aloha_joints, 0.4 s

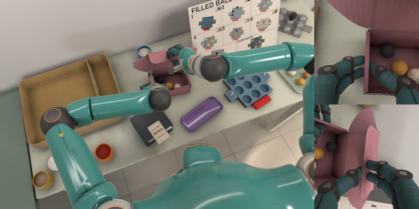R joints 91 52 -69 120 -135 71 -102, 533 -21 179, 70 30 -65, 63 16 76, 0, tips 0 -9 145, 12 6 146, -12 6 146. L joints 84 45 -77 119 -139 88 5, 496 69 57, 61 2 -79, 2 -100 -1, 2, tips 0 10 145, 12 -9 146, -12 -9 146. Torso joints 471. Base. Camera 61 112 885, 40 -5 -92, -22 -97 -4
[1.468, 0.777, -1.337, 2.078, -2.424, 1.544, 0.091, 0.01, 0.000, 0.010, 0.145, 0.012, -0.009, 0.146, -0.012, -0.009, 0.146, 1.582, 0.910, -1.198, 2.102, -2.361, 1.240, -1.784, 0.00, 0.000, -0.009, 0.145, 0.012, 0.006, 0.146, -0.012, 0.006, 0.146, 0.471, 0.000, 0.000, 0.000]

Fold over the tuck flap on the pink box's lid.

[1.469, 0.779, -1.336, 2.079, -2.423, 1.544, 0.090, 0.00, 0.000, -0.001, 0.140, 0.012, -0.002, 0.142, -0.012, -0.001, 0.142, 1.521, 0.867, -1.291, 2.151, -2.689, 1.297, -1.722, 0.00, 0.000, 0.003, 0.139, 0.012, -0.003, 0.142, -0.012, -0.003, 0.142, 0.470, 0.000, 0.000, 0.000]
